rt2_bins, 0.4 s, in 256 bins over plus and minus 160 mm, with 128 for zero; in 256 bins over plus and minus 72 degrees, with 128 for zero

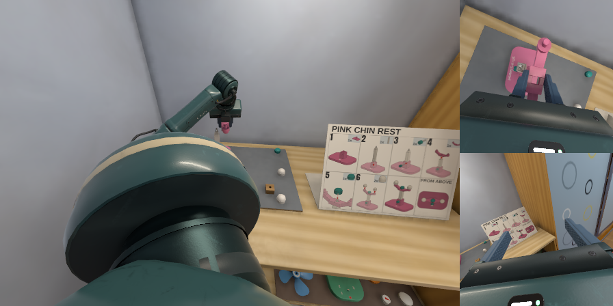R 428 -226 381, 86 51 -7, 51 -86 -3, 110. L 276 671 212, 17 48 -86, 95 -32 1, 31. Base. Head 68 36. Camera 62 81 526, 30 75 -59, 93 -37 0

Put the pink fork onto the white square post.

0 128 128 128 128 128 128 0 120 138 127 128 128 128 255 128 128 128 128 128
